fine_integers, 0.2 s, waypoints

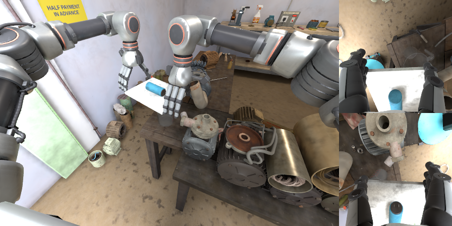R 543 68 288, -2 -1 -100, -95 30 1, 126, tips 0 -75 145, 23 74 147, 0 74 147, -23 75 147. L 654 299 288, -2 0 -100, 83 -56 -1, 126, tips 0 76 145, 23 -74 147, 0 -74 147, -23 -74 147. Base. Camera 132 19 594, 73 16 -66, 22 -98 0
54319,6846,28789,18438,-25212,-44,12610,0,-7496,14533,2303,7367,14672,0,7366,14673,-2303,7470,14661,65448,29879,28772,-27670,-14653,183,12610,0,7577,14476,2303,-7403,14656,0,-7403,14656,-2303,-7381,14673,0,0,0

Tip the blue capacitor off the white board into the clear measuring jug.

53734,10782,22953,18553,-25256,-137,12610,0,-7891,14321,2303,7360,14675,0,7360,14675,-2303,7436,14670,65492,32488,22927,-27797,-14423,188,12610,0,7849,14305,2303,-7403,14656,0,-7404,14656,-2303,-7381,14688,9,67,0
